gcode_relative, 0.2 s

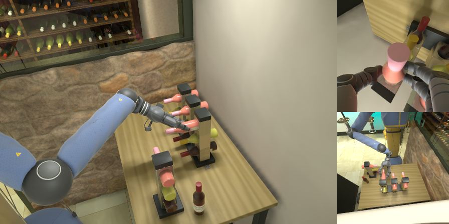R 961 -242 247, 77 -32 -55, 0 87 -50, 40, tips 0 -31 176, 15 31 178, -15 32 178. Base. Camera 692 -1069 1010, 19 77 -61, 95 -30 -8

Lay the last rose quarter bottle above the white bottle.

G91 G1 X17.6 Y0.1 Z-0.9 A0.0 B-0.2 C0.5 S24.8
